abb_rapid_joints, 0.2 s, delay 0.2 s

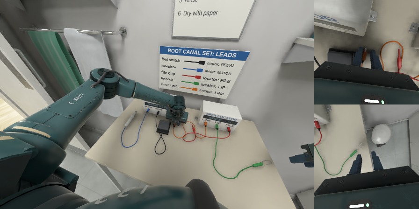R joints 109 84 -115 116 -101 69 -146, 428 -398 966, 31 0 -95, 1 -100 0, 30. L joints 91 17 -115 83 -105 59 -106, 551 61 865, 31 0 -95, 0 -100 0, 23. Torso joints 414. Base. Camera 110 28 1353, 74 26 -63, 33 -94 0
T_ROB_R: MoveAbsJ [108.7,84.3,-114.6,116.1,-101.2,68.6,-146.4], vmax, fine, tool0;
T_ROB_R: g_MoveTo 29.6;
T_ROB_L: MoveAbsJ [91.1,16.5,-115.3,82.8,-104.8,58.9,-106.0], vmax, fine, tool0;
T_ROB_L: g_MoveTo 23.5;
Set_torso [413.6];
Set_base [0.0,0.0,0.0];

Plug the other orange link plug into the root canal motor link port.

T_ROB_L: MoveAbsJ [91.5,17.6,-115.4,84.6,-104.8,59.1,-105.4], vmax, fine, tool0;
T_ROB_L: g_MoveTo 20.5;
Set_base [0.1,0.0,0.0];
